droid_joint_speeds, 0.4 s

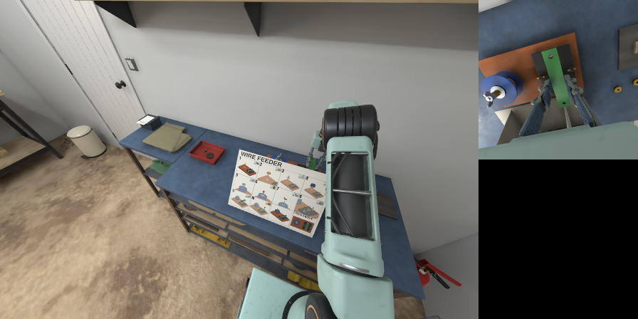R joints -13 57 -22 64 21 62 -8, 667 19 931, 0 0 -100, -2 -100 0, 31. Torso joints 404. Base. Camera -5 165 1542, 65 26 -71, 37 -93 0

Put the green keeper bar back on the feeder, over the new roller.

[0.00, 0.08, 0.03, 0.00, 0.01, -0.08, 0.01, 1.00, 0.000, 0.000, 0.000, 0.000]
